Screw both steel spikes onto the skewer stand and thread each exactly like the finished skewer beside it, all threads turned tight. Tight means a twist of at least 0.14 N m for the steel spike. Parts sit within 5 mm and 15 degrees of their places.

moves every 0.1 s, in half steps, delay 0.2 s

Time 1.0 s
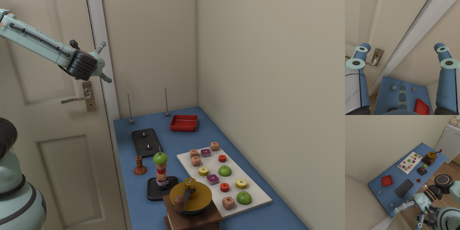C527 R416579525490526596599496512142t500418647i571541647m429541647e347520457

hold
B500499500
B501495498
B503490497
B505486495
B506481494
B507477492
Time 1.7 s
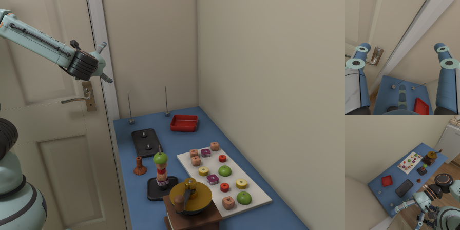C527 R418579523490526596599496511142t500418647i571541647m429541647e349520455

B509474491
B510470490
B510467489
B510465489
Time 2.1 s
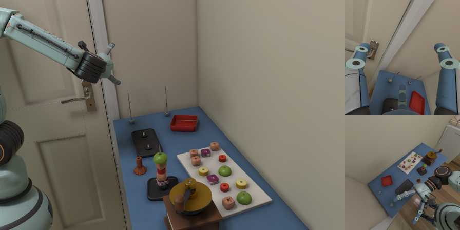C527 R428579516492526596600496509142t500418647i571541647m429541647e357520450

B511464488
B512463488
B512463487
B512463487
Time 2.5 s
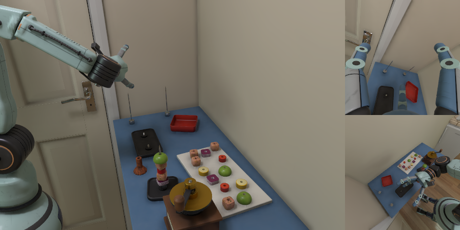C527 R443579504495526597600496506142t500418647i571541647m429541647e370520441

B511463488
B511465489
B510467489
B509470490
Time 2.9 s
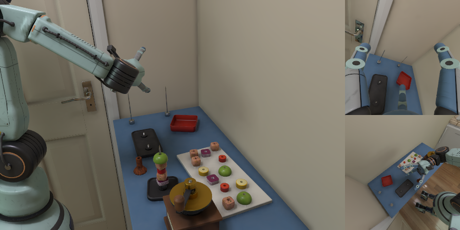C527 R459579491499526597600496502142t500418647i571541647m429541647e383520431

B508473491
B508476492
B506480493
B505485495
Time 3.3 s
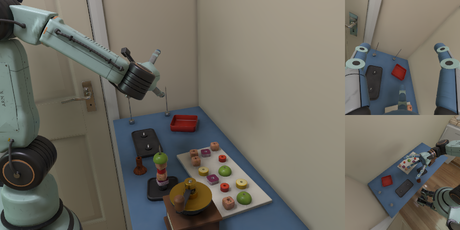C527 R472579480502526597600496499142t500418647i571541647m429541647e394520422

B503490497
B502495498
hold
hold
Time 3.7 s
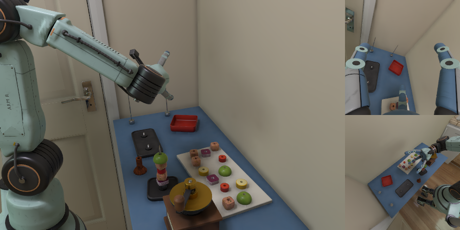C527 R478579474504526597600496497142t500418647i571541647m429541647e400520417

hold
hold
hold
R494506513493492504500t500511500i491495500m509495500
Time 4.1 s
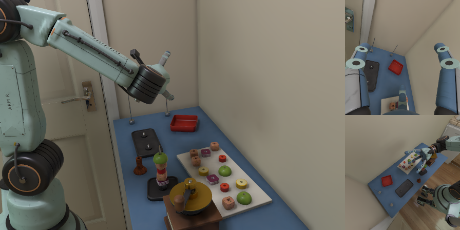C527 R478579474504526597600496497142t500418647i571541647m429541647e400520417

R484514527481484507500t500512500i490494500m510494500
R475524545471474508500t500510499i491495499m509495499
R467532559460466507500t500507499i491495499m509495499
R460536568453460503500t500506500i490494500m510494500
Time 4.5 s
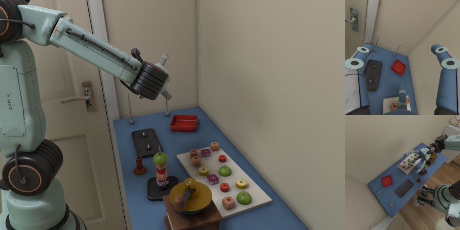C527 R477580477497532595600499503130t500427647i563536647m437536647e401520416

R456538573449458496500t500506500i489494500m511494500
R455538577448458487500t500506500i489494500m511494500
R457538579452460480500t500507500i490494500m510494500
R456538581457460469500t500508500i490494500m510494500
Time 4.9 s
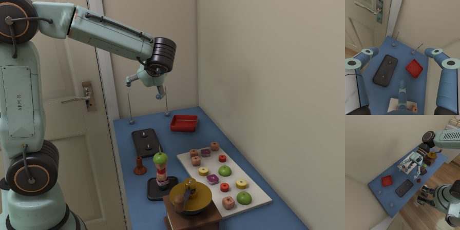C527 R467589490472561574595507531106t500436647i552530647m448530647e408521416

R456538583463460460500t500508500i490494500m510494500
R452534586473460455500t500509500i490494500m510494500
R451532592481460451500t500509500i490494500m510494500
R452528595493462446500t500511500i490494500m510494500
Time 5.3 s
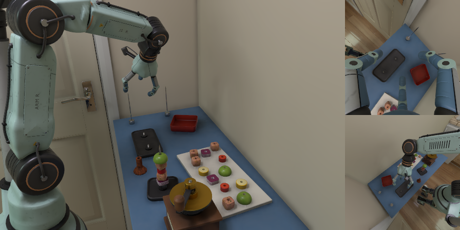C527 R458598507471587540583502556081t500445646i539523647m461523647e417523422

R452526595503460445500t500512500i489494500m511494500
R449522590512462449500t500512500i489494500m511494500
R452518582518464457500t500512500i490494500m510494500
R461514564518470468500t500512500i495497500m505497500
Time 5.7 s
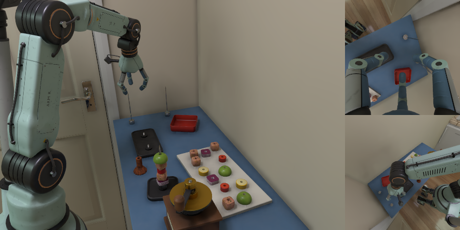C527 R448605527498596528558479579054t500459647i527516647m473516647e417525432

R474508540514480479500t500512500i496498500m504498500
R489504518509490490500t500502500i496498499m504498499
R497502503t500508497i487492494m513492494
Rt500503499i497498499m503498499
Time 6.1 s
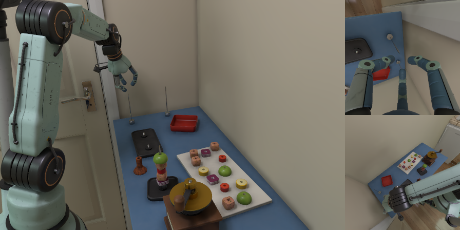C527 R440607542514591540532458585030t500474647i519511647m481511647e415526435

Rt500510497i491495495m509495495
R502504501t500501502i506504503m494504503
R501520498t500501500i499500500m501500500
R501542498t500498502i507504503m493504503
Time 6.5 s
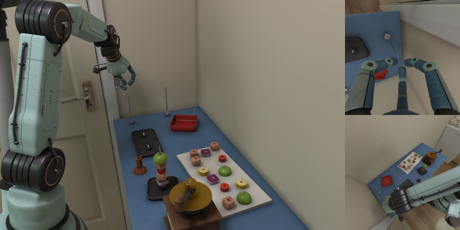C527 R440608543515590541530456585014t500480645i511506644m489506644e415526435

R501566496t500499501
R501584496
R501574496
R499554496
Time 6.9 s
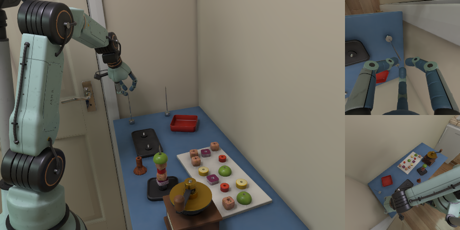C527 R440616542515590541530456585020t500481646i515509646m485509646e416527438

R499528498
hold
hold
hold
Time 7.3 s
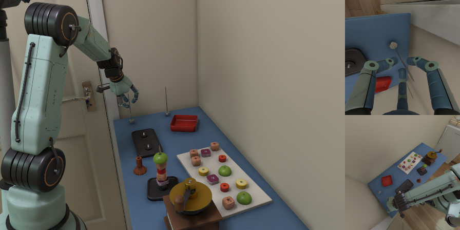C527 R440628542515590541530456585023t500480647i516510646m484510646e417529442

R500512500
R500530500
R498546499
R498552499
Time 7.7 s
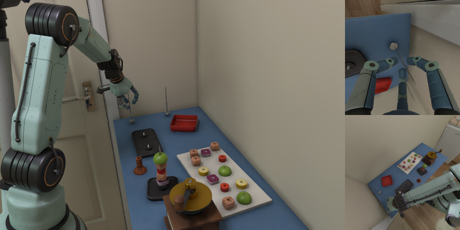C527 R440630542515590541530456585023t500480647i516510646m484510646e417529442

R499548502
R501536504
R501530504
R501524504
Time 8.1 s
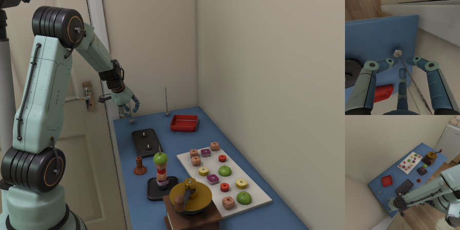C527 R440641542515590541530456585023t500480647i516510646m484510646e418531447

R501516502
hold
hold
Rt500505500i497498501m503498501
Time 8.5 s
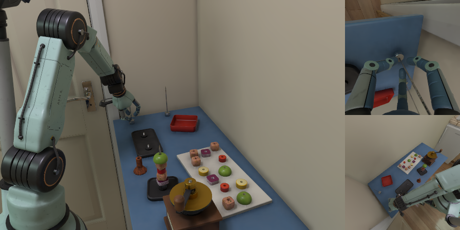C527 R440645543515590541530456585023t500480647i516510646m484510646e419533450

hold
Rt500505500i496498500m504498500
Rt500505500i495497500m505497500
Rt500505500i495497500m505497500
Rt500505500i495497500m505497500
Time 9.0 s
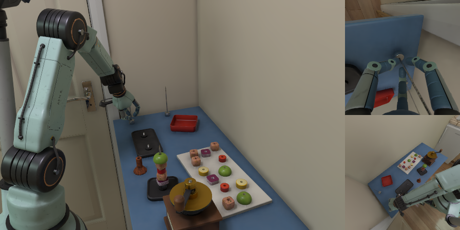C527 R440645543515590541530456585016t500485647i514508647m486508647e419533450

Rt500505500i495497500m505497500
Rt500505500i495497500m505497500
Rt500502499i497498498m502499498
Rt500504497i493496495m506496496
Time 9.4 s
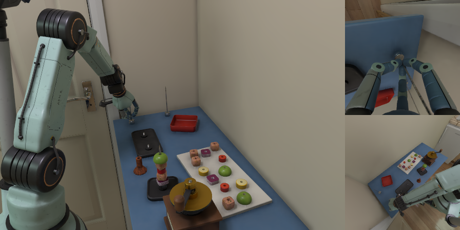C527 R440645543515590541530456585004t500491647i509505647m492505647e419533450

Rm506496495
hold
Rt500504498m506498497
Rt500503498i495497497m504499498
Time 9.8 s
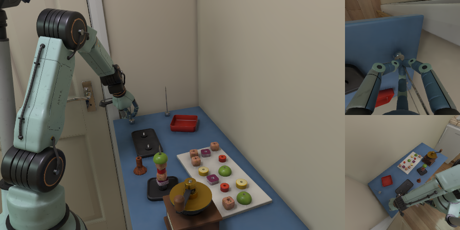C527 R440645543515590541530456585001t500492646i507504647m493504647e419533450

hold
R500496500
R500482500500496500500m505498498
R501466496500488500500
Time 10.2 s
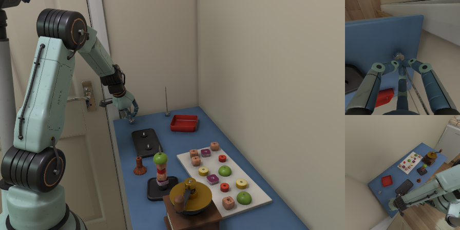C527 R440645543515590541530456585001t500492646i508504647m493504646e419533450

R508464486500472500500
R515472475498456499500
R518476472498444499500t500504498i494496496m506497496
R518480472500436500500t500505498i493496496m507497496
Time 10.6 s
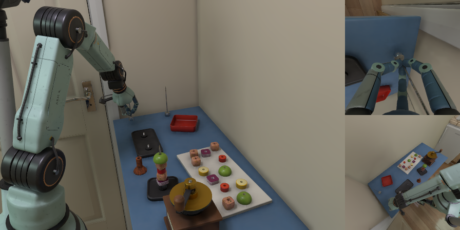C527 R440639541510590542521456587001t500492646i508504647m493504647e419531446

R518482472502430501500
R519484470500424500500
R519484468498418499500
R521486471500414500500
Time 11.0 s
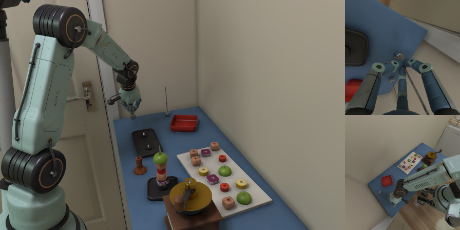C527 R444635535491590542481457588000t500492646i508504647m493504646e422530441

R521486471500414500500
R519488470500416500500
R518488472499416498500
R518490472499416498500
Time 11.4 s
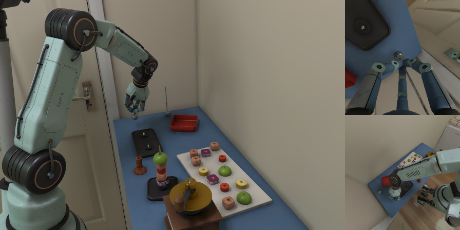C527 R448631528468590529433457561000t500492646i508504647m493504646e429533444

R519490470500416500500
R519490468500416500500
R519490464499416498500
R519492462499418498500
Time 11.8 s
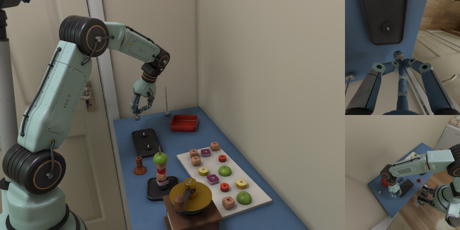C527 R451629521458590505410457509000t500492646i508504647m493504646e434539451

R522496459500424500500
R518510468500444500500
R509526484500470500500
R502524494500488500500
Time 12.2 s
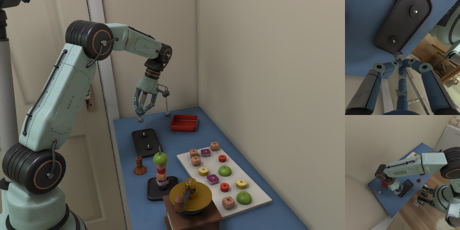C527 R456627512463591480420458457000t500492646i508504647m493504646e435542455

hold
hold
hold
hold
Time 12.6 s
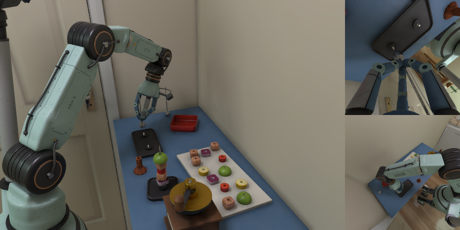C527 R457631509466591475427458446000t500492646i508504647m493504646e436543456

hold
Re498510499
R500498500e497516497
Re495520495
Re495522495
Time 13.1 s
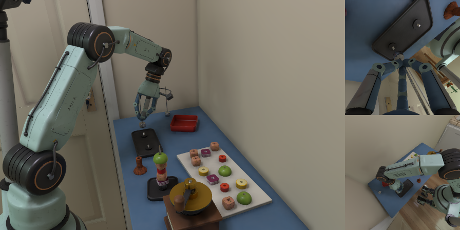C527 R457632509466591475427458446000t500492646i508504647m493504646e436544456

Re495526495
Re495528495
Re496530493
Re496532493
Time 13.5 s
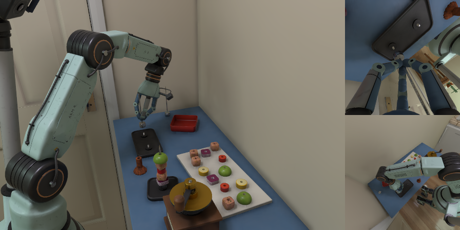C527 R457631509466591475427458446000t500492646i508504647m493504646e435548454

Re498534493
Re497536495
R500498500e500536494
Re499536496
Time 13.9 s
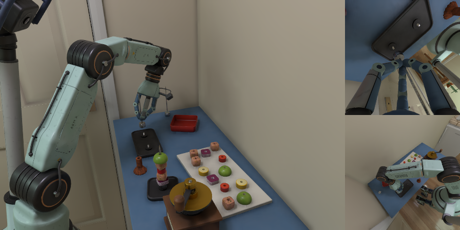C527 R457631509466591475427458446000t500492646i508504647m493504646e434555453

Ri492496496m506497497e501532496
R500500500e501530498
Re501526498
R500502500e502522501
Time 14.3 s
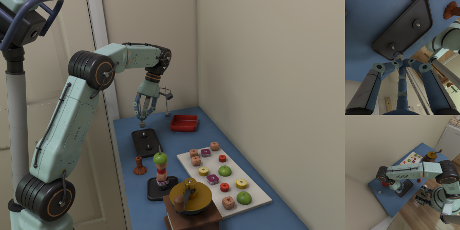C527 R457631509466591475427458446000t500492646i508504647m493504646e434563451

Re502514501
hold
hold
hold
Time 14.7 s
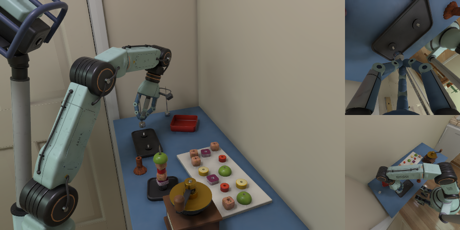C527 R457631509466591475427458446000t500492646i507504647m493504647e434567451

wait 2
R501514502
R501526502
R503530503499500498500
R501528502
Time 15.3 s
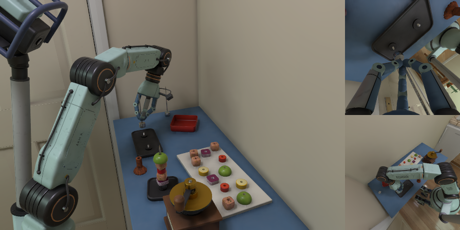C527 R457632510466591475427458446000t500492646i507504647m493504647e434568451

R501522502
R502518501
R500516500
R500516500
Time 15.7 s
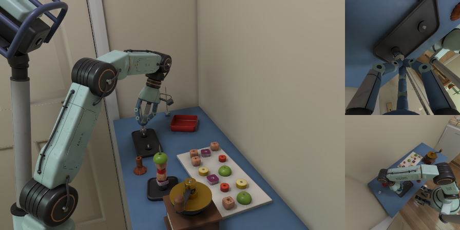C527 R458638510467591475427458446000t500492646i507504647m493504647e435568452

hold
hold
hold
R500502500t500503498i494497496m505498497
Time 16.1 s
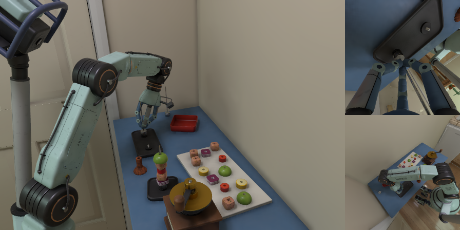C527 R458641510467591475427458446002t500492646i508505647m493505647e435569452

Rt500501500i498499499m502499499
Rt500499500i501500500m499500500
Rt500497500i503501500m497501500
Rt500495500i504502500m496502500
R500502500t500484500i514508500m486508500
Rt500485500i512507500
Rt500490500
hold
